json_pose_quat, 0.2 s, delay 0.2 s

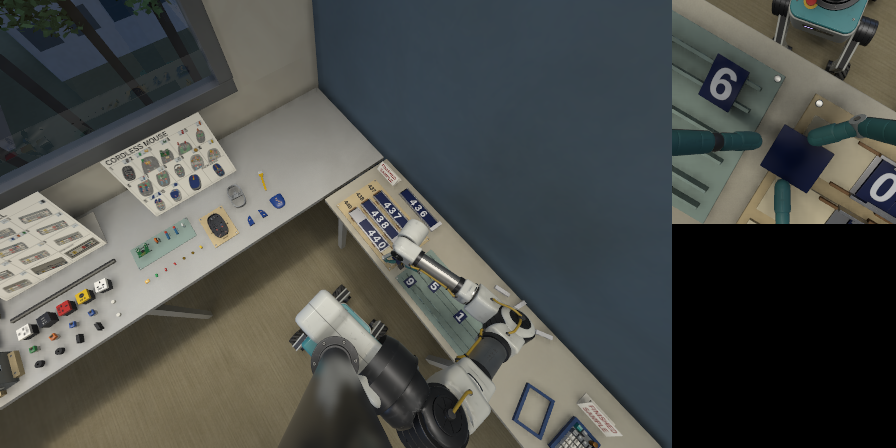R 401 18 9, -3 -12 -99, 18 98 -12, 48, tips 0 -29 173, 28 14 173, -28 14 173. Base. Camera 20 33 1145, 26 25 -93, 69 -72 0
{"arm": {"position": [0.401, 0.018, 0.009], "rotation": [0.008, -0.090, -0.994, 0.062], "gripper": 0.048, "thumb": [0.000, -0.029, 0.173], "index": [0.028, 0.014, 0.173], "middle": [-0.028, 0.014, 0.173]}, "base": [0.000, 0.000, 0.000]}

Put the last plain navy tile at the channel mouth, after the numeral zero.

{"arm": {"position": [0.393, 0.052, 0.001], "rotation": [0.005, -0.089, -0.994, 0.064], "gripper": 0.033, "thumb": [0.000, -0.029, 0.174], "index": [0.023, 0.013, 0.172], "middle": [-0.024, 0.013, 0.173]}}
